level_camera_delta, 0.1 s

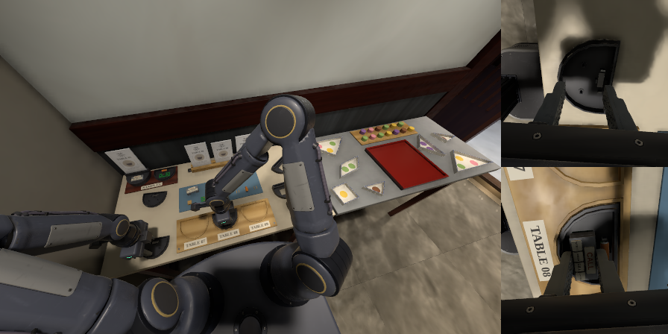R -106 688 252, 0 100 0, -25 0 97, 27. L -381 682 144, 0 100 0, -20 0 98, 44. Base. Camera 727, 0 80 60, 100 0 0

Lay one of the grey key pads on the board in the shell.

R500504500500500500495 L499505501500500500540 B500500500
